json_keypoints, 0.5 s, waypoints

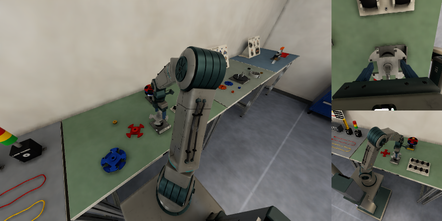R 440 -192 102, 1 0 -100, -100 0 -1, 77. Base. Camera -11 101 634, 58 -44 -68, -60 -80 0
{"arm": {"points": [438.9, -191.2, 222.1, 488.3, -191.7, 102.6, 391.6, -191.3, 101.7]}, "base": [0.0, 0.0, 0.000]}

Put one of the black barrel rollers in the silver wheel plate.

{"arm": {"points": [460.0, -306.8, 213.0, 497.8, -306.9, 93.3, 424.1, -306.5, 92.8]}}
